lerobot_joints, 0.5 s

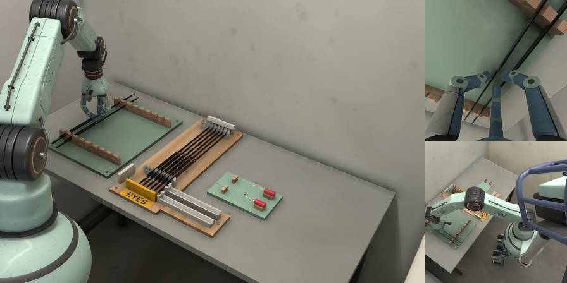R joints -13 50 75 -2 48 -59, 578 133 55, 0 0 -100, 29 96 0, 20, tips 0 -18 146, 16 9 146, -16 9 147. Torso joints 284. Base. Camera -728 -626 989, 79 20 -58, 28 -96 5
{"j1.pos": -12.5, "j2.pos": 49.7, "j3.pos": 75.4, "j4.pos": -2.4, "j5.pos": 47.7, "j6.pos": -59.0, "grip.pos": 14, "thumb_x.pos": 0.0, "thumb_y.pos": -17.9, "thumb_z.pos": 146.4, "index_x.pos": 16.0, "index_y.pos": 9.3, "index_z.pos": 146.5, "middle_x.pos": -15.6, "middle_y.pos": 8.8, "middle_z.pos": 146.7, "t1.pos": 283.8, "forward.pos": 0.0, "left.pos": 0.0, "turn_left.pos": 0.0}

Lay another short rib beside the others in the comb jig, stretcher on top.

{"j1.pos": -12.6, "j2.pos": 52.6, "j3.pos": 74.7, "j4.pos": -2.3, "j5.pos": 45.3, "j6.pos": -59.1, "grip.pos": 14, "thumb_x.pos": 0.0, "thumb_y.pos": -17.9, "thumb_z.pos": 146.4, "index_x.pos": 15.8, "index_y.pos": 9.3, "index_z.pos": 146.4, "middle_x.pos": -15.4, "middle_y.pos": 8.6, "middle_z.pos": 146.6, "t1.pos": 283.9, "forward.pos": 0.0, "left.pos": 0.0, "turn_left.pos": 0.0}
